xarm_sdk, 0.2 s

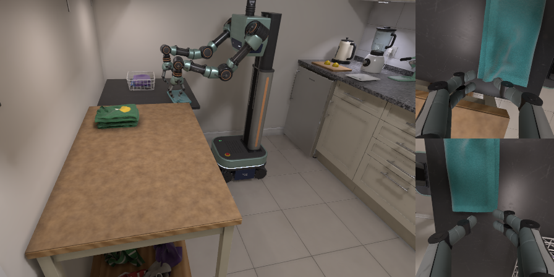R 604 -113 54, -11 6 -99, 98 15 -10, 28, tips 0 -23 146, 12 22 147, -12 22 147. L 584 131 30, 5 -20 -98, -98 -20 -1, 31, tips 0 24 145, 12 -24 146, -12 -23 146. Base. Camera 764 1768 632, -22 -84 -50, -97 22 5
right.set_servo_cartesian([603.9, -113.3, 53.7, -174.2, -4.2, 98.4])
right.set_gripper_position(189)
right.move_thumb(0.0, -22.9, 145.6)
right.move_index(11.5, 21.9, 146.8)
right.move_middle(-11.5, 22.4, 146.7)
left.set_servo_cartesian([583.7, 130.9, 30.1, -179.7, -12.0, -78.5])
left.set_gripper_position(206)
left.move_thumb(0.0, 24.3, 145.4)
left.move_index(11.5, -23.6, 146.5)
left.move_middle(-11.5, -23.2, 146.4)
base.move(0.0, 0.0, 0.0)

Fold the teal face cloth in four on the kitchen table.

right.move_thumb(0.0, -23.6, 145.2)
right.move_index(11.5, 22.1, 146.8)
right.move_middle(-11.5, 22.0, 146.7)
left.set_servo_cartesian([583.1, 131.6, 36.6, -179.8, -12.0, -78.5])
left.set_gripper_position(205)
left.move_thumb(0.0, 24.6, 145.4)
left.move_index(11.5, -24.0, 146.6)
left.move_middle(-11.5, -23.1, 146.3)
base.move(0.1, 0.2, 0.0)
